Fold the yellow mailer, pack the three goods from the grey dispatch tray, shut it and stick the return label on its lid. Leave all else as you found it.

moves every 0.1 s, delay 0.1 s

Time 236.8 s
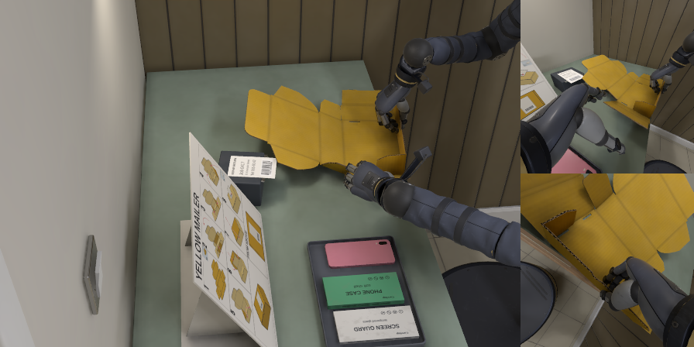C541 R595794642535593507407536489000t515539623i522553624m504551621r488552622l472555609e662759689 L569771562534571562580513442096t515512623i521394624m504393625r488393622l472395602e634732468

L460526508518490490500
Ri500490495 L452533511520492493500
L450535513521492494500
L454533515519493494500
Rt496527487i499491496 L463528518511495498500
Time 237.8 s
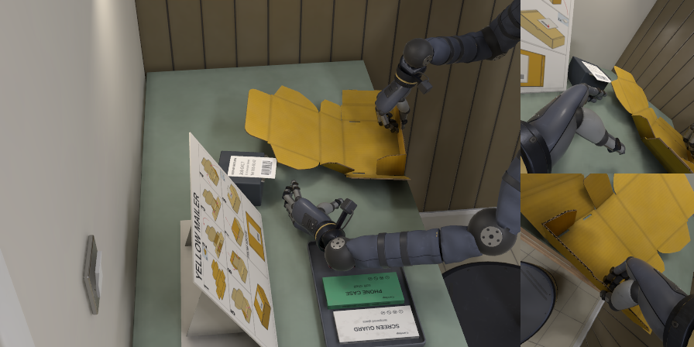C541 R595794642535593507407536489000t515539623i522553623m504551621r488552622l472555609e662759689 L536792574527528592593516468096t515512623i521394624m504393625r488393622l472395602e618759508

hold
hold
L500500499
L501499499
hold
hold
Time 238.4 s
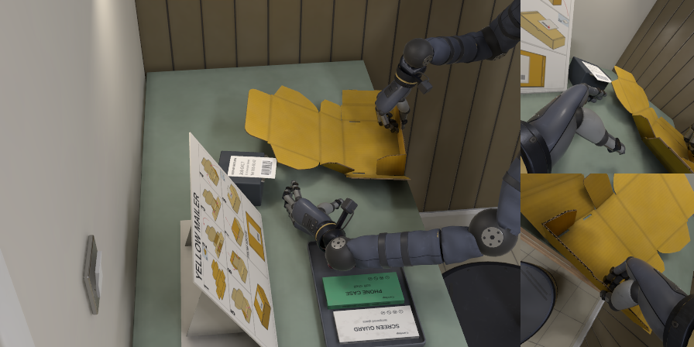C541 R595794642535593507407536489000t515539623i522553623m504551621r488552622l472555609e662759689 L536792574527529592593516468096t515512623i521394624m504393625r488393622l472395602e618759508

hold
R508501505i499492497 L497500514500503500500
R515501508 L495500528500506500500e482496516
R512501507 L495500536500507501500e479495521
R505501504500500499500 L495500535499507501500
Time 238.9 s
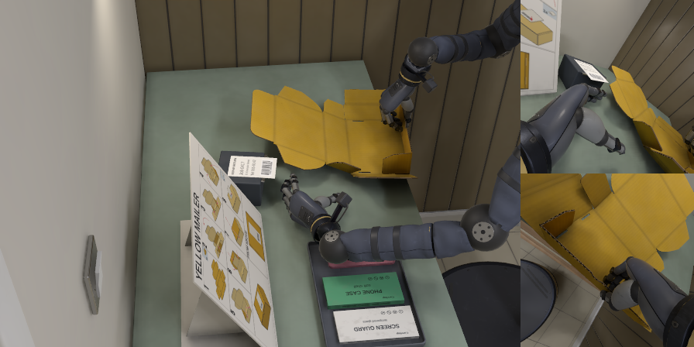C541 R598794643535593507407535489000t515539623i522553624m504551621r488552622l472555609e665759691 L535792581532529590591516463096t515512623i521394624m504393625r488393622l472395602e615758511

L495500534499507501500
L494500533499506501500
L495501534499506501500
L497500532500507501500
L505500519500508500500
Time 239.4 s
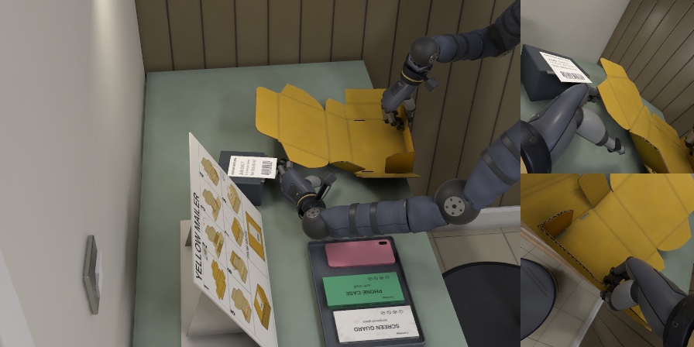C541 R599794644535593507407536489000t515539623i522553624m504551621r488552622l472555609e666759692 L533792601543530585585518450096t515512623i521394624m504393625r488393622l472395602e601753529

Rt497526487 L514500505499509500500
L519500496499509500500
L520500495500509500500
L520500497500510500500
L520500498500510500500
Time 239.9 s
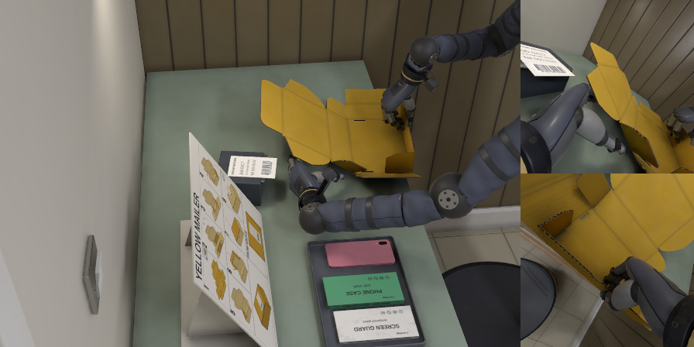C541 R599794644535593507407536489000t515539623i522553624m504551621r488552622l472555609e666759692 L542793601556530577577517438096t515512623i521394624m504393625r488393622l472395602e601753529

L519499499500507499500
L518499500500505497500
L517499501500504497500
L517499501500504496500
L518497503500502492500e510505488
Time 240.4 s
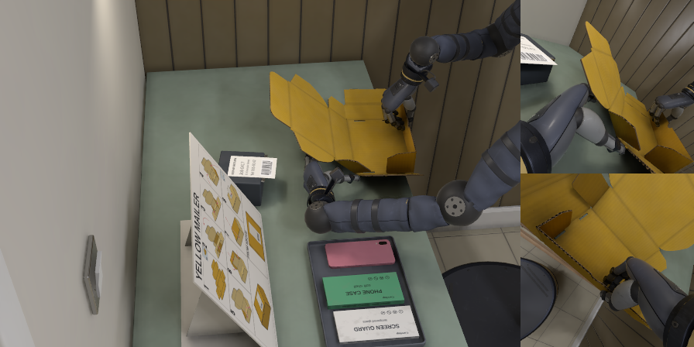C541 R599794644535593507407536489000t515538623i521553624m504551621r488552622l472555609e666759692 L552792600565528570570514430096t515512623i521394624m504393625r488393622l472395602e605755525

L519496504499500487500
L520494504499499485500t501500500
L519494504498499485500i501502501
L516493506496498488500
L513493506494497490500
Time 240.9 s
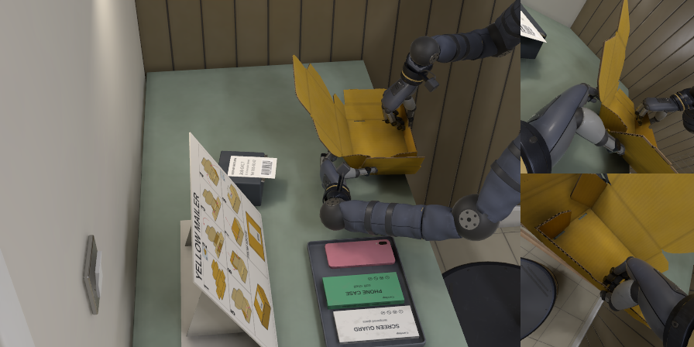C541 R599794644535593507407536489000t515538623i521553624m504551621r488552622l472555609e666759692 L562789602570515570571496430096t514513623i521393624m504393625r488393622l472395602e612758518

L512492507493496491500i501503501
Rt498527487i499494497m501486490 L511492507493496492500t502499500
L507495505495497495500
L503498502i501503501
Li501504501
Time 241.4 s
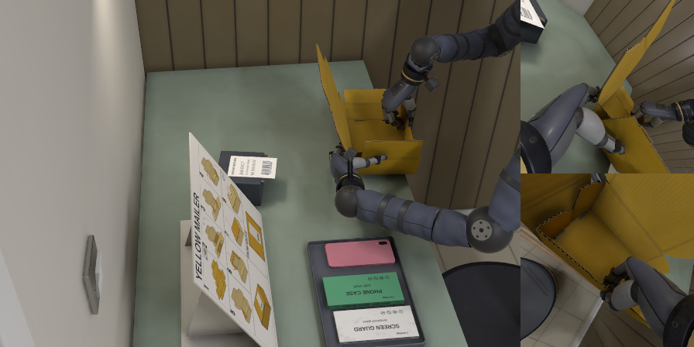C541 R599795644535593507407536489000t515538623i521553623m505551621r488552622l472555609e666759692 L566786605566514574574479437096t515512623i521393624m504393625r488393622l472395602e616759510

Lt502499500
Lt502498500
Lt502497501i500505502
L500500501
Lt501497501
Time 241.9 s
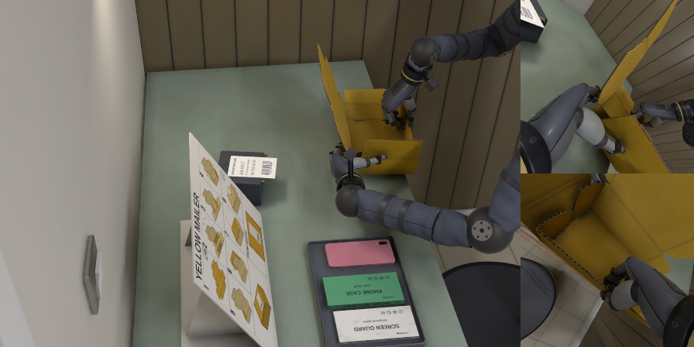C541 R599795644535593507407536489000t515538623i521553623m505551621r488552622l472555609e666759692 L566786605566513574574479437096t516511623i522394624m504393625r488393622l472395602e616759510

Li499505501
hold
hold
Li500505502
Rt499527487 Li500508502
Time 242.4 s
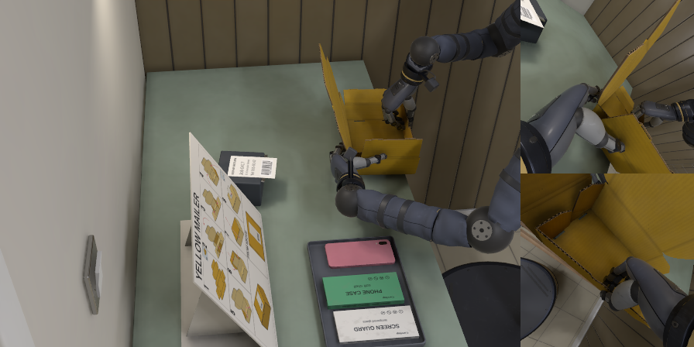C541 R599795644535593507407536489000t515538623i521553623m505551621r488552622l472555609e666759692 L566786605567514573574479436096t516510623i521395624m504393625r488393622l472395602e616759510

hold
hold
Lt500498500i500508502
Li500509503
Li500510503
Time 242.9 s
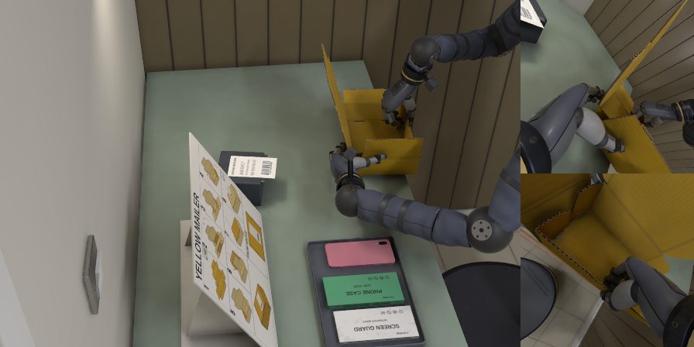C541 R599795644535593507407536489000t515538623i521553623m505551621r488552622l472555609e666759692 L566786605567514573574479436096t516509623i520399625m504393625r488393622l472395602e616759510

R499500499500500500500 L501500501i501508502
R500500499500500502500 L506498503498497498500i501505501
R501500499500500504500 L511496505497493496500
R502500499500500505500 L514495506497490495500i500501500
R502499499499500505500t500528487i500492498m501484490l500499500 L514495508497490495500
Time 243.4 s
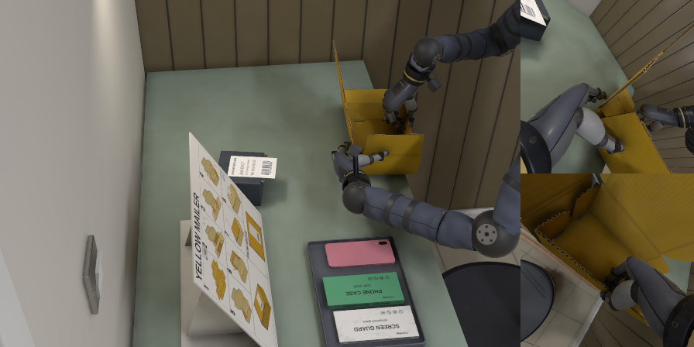C541 R599795644532595508406532488000t514538623i521553623m505551621r488552622l472555609e668759692 L568785606562514577578475442095t515509623i521403627m504393625r488393622l472395602e619759507

R501499499499500506500r500499500 L511496515497491496500
R501499499500500505500 L508498521499492497500
R500500499500500503500t502529486m501484490r500498500l500499500 L505501522501494500500e501504506
L504504521502498503500e501506512
L505508521503500506500
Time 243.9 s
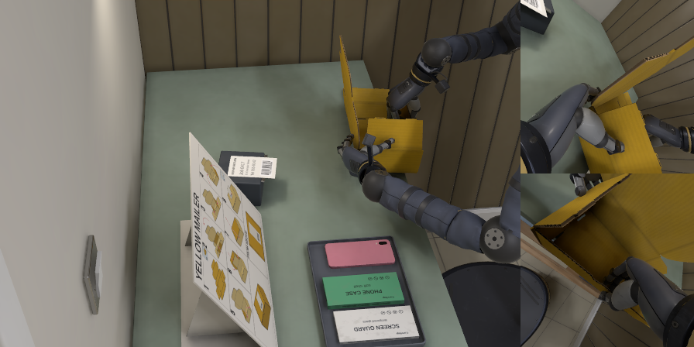C541 R601795645524597508404525488000t513537623i522552624m504550621r488551622l472553609e673758694 L571783614551513585584471454096t516510622i521401626m504393625r488393622l472395602e623759504

R498498497 L506510520503500507500
L505511515502500508500
L504510508500501508500i499504501
L504509505499502508500t495498500i499504501
Rt503531485 L504510504498502508500i499504501
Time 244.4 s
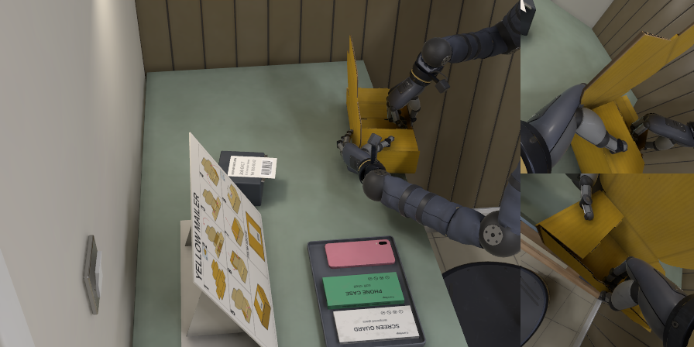C541 R600795644524597508404525488000t514538623i522552624m505550621r488550622l472553609e673758694 L572787620550517585586483452096t521510623i521401626m504393625r488393622l472395602e625763512

R499500498499500500500 L504508504t491498500
Lt489498500i500503500
Lt487497500i500502500
Lt486497500i500503500
Lt484497500i499502500
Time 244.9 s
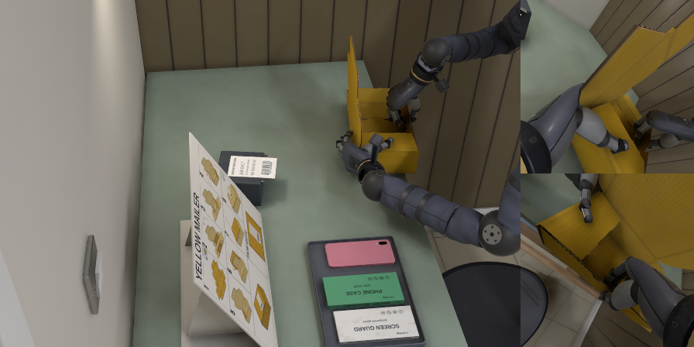C541 R600794644524597507404525489000t514538623i522552624m505550621r488550622l472553609e673758694 L572788620550520584586486451096t523510622i521401626m504393625r488393622l472395602e624764513

Lt483497500i499503501
Rt504530485 Lt482496500
Lt481496499i500504501
Lt480496499
Lt480496499i500504501
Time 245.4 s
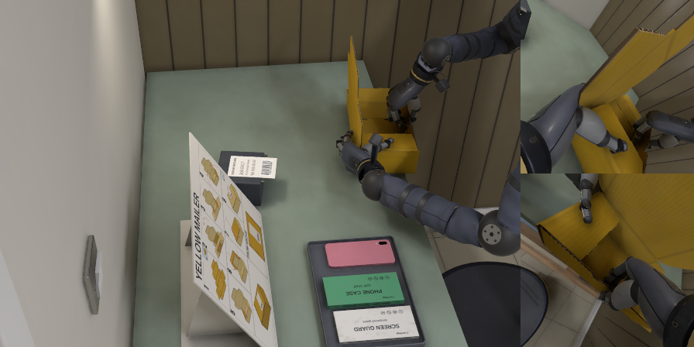C541 R600794644524597507404525489000t514538623i522552624m505550621r488550622l472553609e673758694 L572788620551519584586486451096t520510623i520402626m504393625r488393622l472395602e624764513

Lt480496499i500504501
Lt480495499
Lt480495498
Lt480495498
Lt480495498
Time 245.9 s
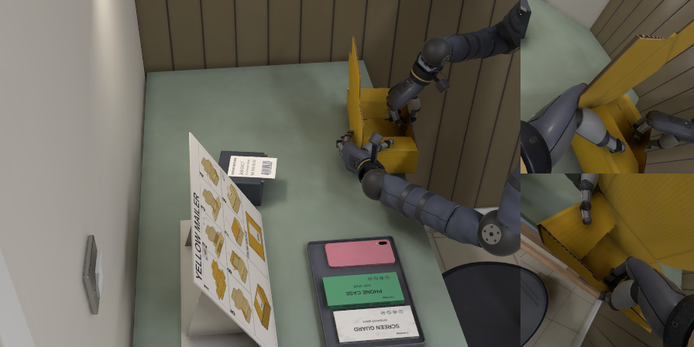C541 R600794644524597507404525488000t514538623i522552624m505550621r488550622l472553609e673758694 L572788620551520584586485452096t516509623i520402626m504393625r488393622l472395602e624763512

Rt505530485 Lt479495498i501504501
Lt481494498
Lt483494498
Lt485495498
Lt489495499i501504501
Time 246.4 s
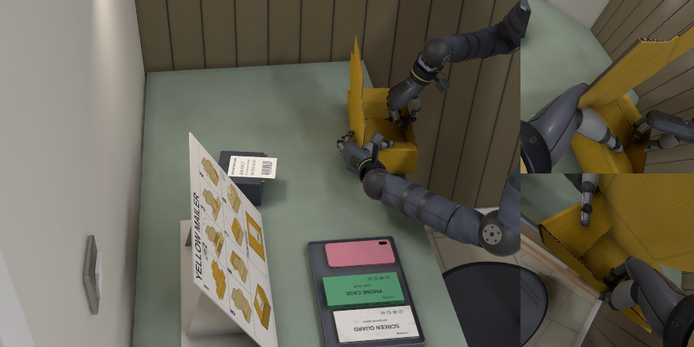C541 R600794644524597507404525488000t515538623i522552624m505550621r488550622l472553609e673758694 L572788621550520584586485452096t512510623i520403626m504393625r488393622l472395602e624763512

Lt491496499
Rt505529487m500488492 Lt492496500i501503501
R499501498499500501500t502515495i499497499m500493496 Lt493497500
R500502498498500502500t500499500i500501500m499500500 Lt494497500i501501500
R501502498498500503500t500498500i500502500m500502500r500502500l500502500 Lt495497500
R502502498498499503500t500497500i501503500m500503501r500504500l500504500 Lt496497499i501500499
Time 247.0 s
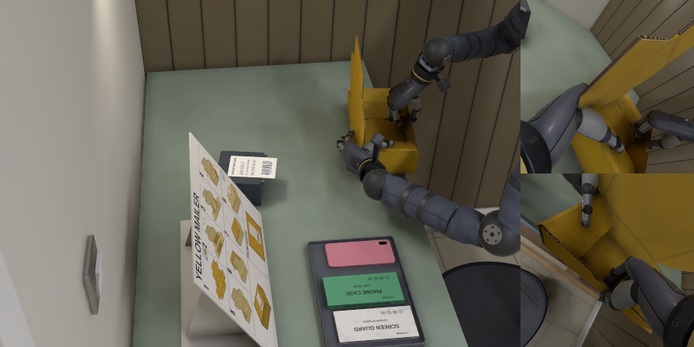C541 R601795644521598506403522488001t514536624i522553624m504550621r488550622l472553609e675758695 L572788621550520584587486452096t515510623i521403626m504393625r488393622l472395602e625764512

R503501500498499503500t500497500i501504500m501505501r500505500l500505500 Lt497498499i500501500
R503501501498500503500t500492500i500511500m500511502r500511500l500512500 Lt498498500i500502501
R503498501498500506500t501484501i500519501m500515503r500521500l500518500 Lt496499500
R503495500498500510500t501478500i499524501m499526503r500524500l500524500 Lt500499500i499503501
R503493500498500512500i499519501l500515500 Lt495498500i499500499
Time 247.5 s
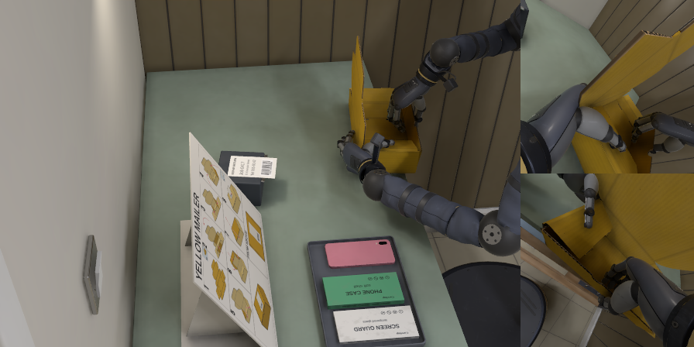C541 R602794644514599503402514487027t515524624i522568625m505564624r488567622l472569609e679757696 L573789621550521584586487451096t518510623i522402627m504393625r488393622l472395602e625764513

R504492501499500513500t500490500m499515501r500512500l501512500 Li499499499
R504486501499500511500l501505500 Li499498499
R503479500499500507500l501504500
R502474500499500505500 Li500495499
R503474500499499505500 Li500495499
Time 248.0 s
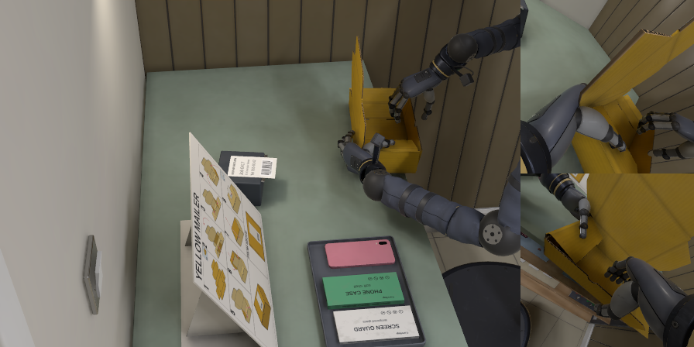C541 R603786644495600501401495486057t515510624i521583626m504583625r488583622l473585610e689754700 L573789621551520584586487451096t518509623i521401626m504393625r488393622l472395602e625764513

R502479494500493504500 Li500494499
R499487484502482502500
R496493478503475502500
R495494476503473502500
R496494476503472502500
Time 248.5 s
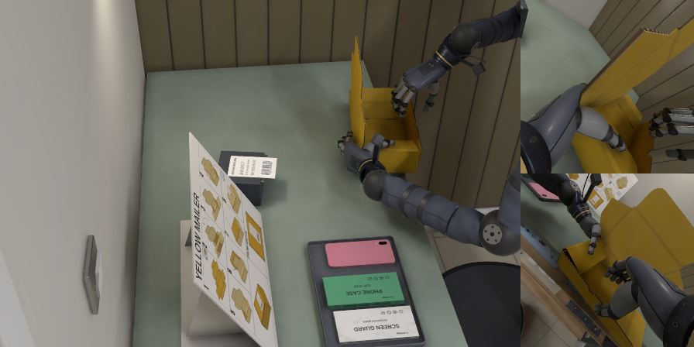C541 R602778637489599501409490460057t515510624i521583626m504583625r488583622l473586609e684750704 L573789621551520584586487451096t518509623i521396625m504393625r488393622l472395602e625764513

R497494476503472501500
R496495477503472502500
R495497479503473502500
R495499480504473503500
R495500482505473504500
